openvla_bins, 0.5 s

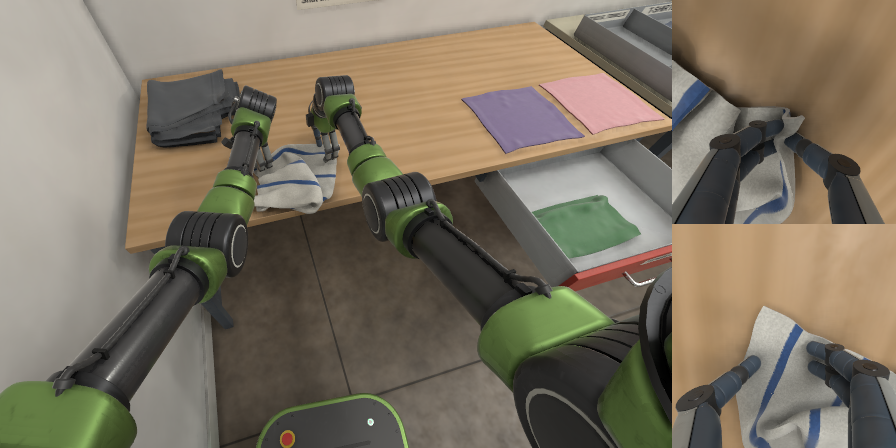R -35 -221 947, 0 57 82, 46 73 -51, 50, tips 0 -34 146, 12 33 147, -12 33 147. L -214 -174 917, 0 57 82, -56 -68 47, 0, tips 0 7 145, 12 -9 146, -12 -9 146. Base. Head -10 55. Camera 1472, 0 -57 -82

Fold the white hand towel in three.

128 127 128 128 127 128 102 128 128 128 128 128 128 128 127 128 129 126 126 128 128 128 0 128 128 128 128 128 128 128 128 128 128 128 128 128 128
